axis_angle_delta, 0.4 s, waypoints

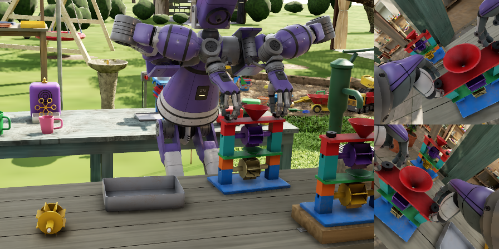R 523 -90 255, 0 0 -100, 97 22 0, 37, tips 15 21 125, 23 73 125, 7 73 125, -10 40 66. L 521 89 255, 0 0 -100, -100 -1 0, 38, tips 15 -20 124, 24 -73 125, 6 -73 125, -10 -40 65. Base. Camera 2098 -792 665, -91 32 -25, 32 95 4

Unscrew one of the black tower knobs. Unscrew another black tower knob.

right position: 0.0 0.1 0.0; rotation: 0.01 0.00 -1.00 31.9; gripper: 2.0; thumb: -0.1 1.0 0.0; index: 0.0 -0.9 0.0; middle: 0.0 -0.9 0.0; ring: 0.0 0.0 0.0
left position: 0.0 0.1 0.0; rotation: 0.00 0.01 -1.00 33.4; gripper: 2.3; thumb: 0.0 -0.8 0.0; index: 0.0 0.9 0.0; middle: 0.0 0.9 0.0; ring: 0.0 0.0 0.1
base: 0.0 0.0 0.0
